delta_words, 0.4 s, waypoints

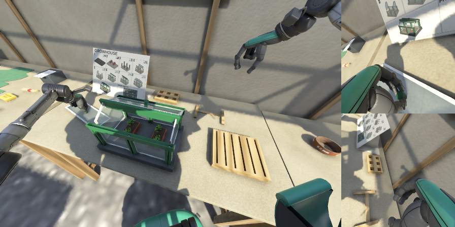R 310 181 471, 0 100 0, -56 0 83, 34, tips 14 22 124, 24 71 126, 6 71 125, -10 40 66, -22 39 60. L -484 460 492, -1 100 -1, 45 -1 -89, 13, tips 15 -31 124, 24 -59 125, 7 -59 125, -10 -41 58, -21 -40 53. Base. Head -14 37. Camera 495, 2 69 72, 100 -3 0

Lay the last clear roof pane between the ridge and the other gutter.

R right 0 close 1t500500500i500500500m500500500r500500498l500500500 L right 9 up 69 near 5 tipnear 2 cw 13 tipleft 2 close 12t501487496i499506498m499506498r500500500l500499499 B500500500
